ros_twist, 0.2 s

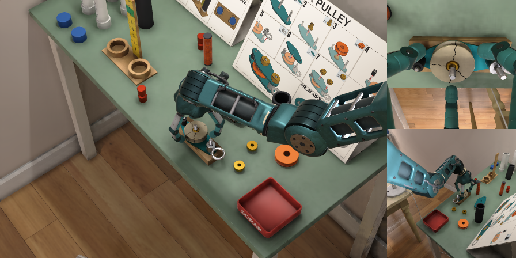R 603 73 49, 0 0 -100, -82 58 0, 72, tips 0 -44 153, 39 22 152, -38 22 152. Base. Camera -105 724 1316, 45 -41 -80, -70 -71 -3

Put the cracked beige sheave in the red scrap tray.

twist: {linear: {x: -0.001, y: -0.001, z: -0.034}, angular: {x: 0.00, y: 0.00, z: 0.00}}
gripper: {position: 0.072}
thumb: {thumb_x: 0.000, thumb_y: 0.000, thumb_z: 0.000}
index: {index_x: 0.000, index_y: 0.000, index_z: 0.000}
middle: {middle_x: 0.000, middle_y: 0.000, middle_z: 0.000}
cmd_vel: {linear: {x: 0.000, y: 0.000}, angular: {z: 0.00}}
